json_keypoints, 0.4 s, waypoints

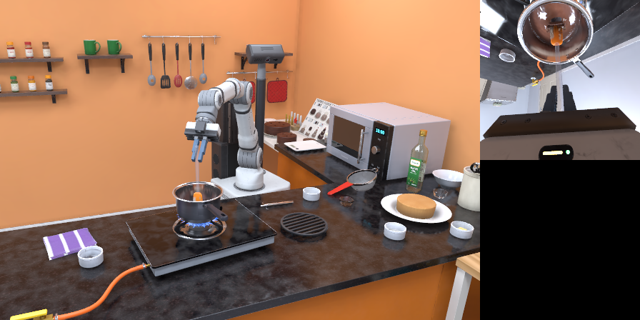R 536 -535 315, 50 -49 -72, 70 72 0, 11. Base. Camera 1650 -1088 740, -79 51 -33, 54 84 2
{"arm": {"points": [476.1, -476.1, 401.1, 525.1, -545.7, 315.2, 546.7, -523.5, 315.1]}, "base": [0.0, 0.0, 0.000]}

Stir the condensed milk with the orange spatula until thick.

{"arm": {"points": [504.1, -504.5, 401.1, 558.2, -570.1, 315.8, 572.0, -555.7, 315.8]}, "base": [0.1, 0.0, 0.000]}
